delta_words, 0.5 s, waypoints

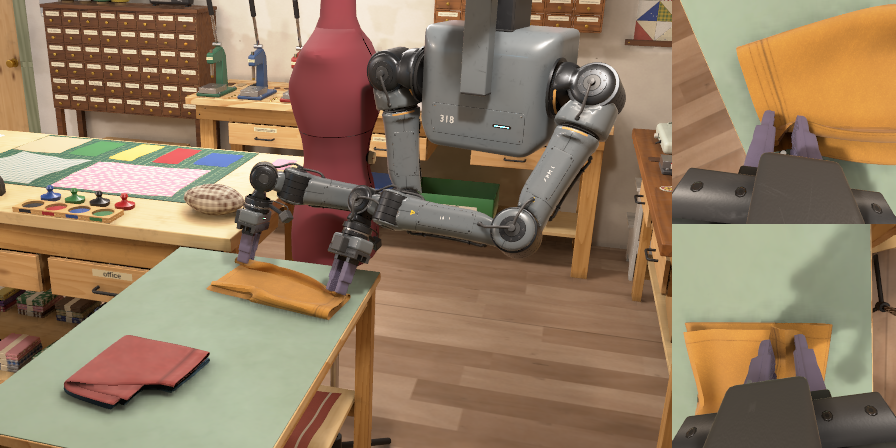R -219 761 1819, -22 96 -16, 29 22 93, 24. L 9 762 1642, -32 86 -41, -63 13 76, 22. Base. Camera 795, 0 35 94, 100 -1 0

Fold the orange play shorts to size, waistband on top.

R right 4 up 1 away 10 tipaway 1 cw 1 tipright 2 open 19 L right 1 up 1 away 9 tipaway 0 open 15 B500500500
